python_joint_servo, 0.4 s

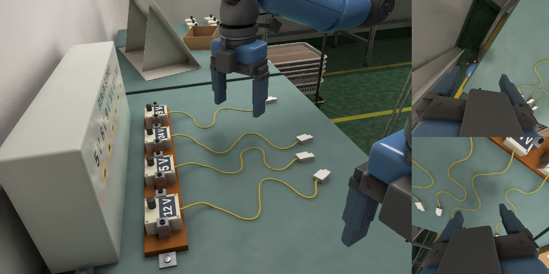R joints 4 0 111 0 -111 -22, 427 -238 84, 0 0 -100, 31 -95 0, 84. L joints -8 15 95 0 -111 8, 517 154 101, 0 0 -100, 0 -100 0, 94. Torso joints 805. Base. Camera 742 222 365, -38 -75 -54, -87 49 -7
right.servo_j([0.063, 0.004, 1.939, -0.001, -1.944, -0.383])
right.gripper.move(0.084)
left.servo_j([-0.139, 0.264, 1.665, 0.000, -1.929, 0.139])
left.gripper.move(0.094)
torso.move(0.805)
base.move(0.000, 0.000, 0.000)

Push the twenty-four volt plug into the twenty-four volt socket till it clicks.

right.servo_j([-0.003, -0.078, 1.954, -0.003, -1.870, -1.139])
right.gripper.move(0.068)
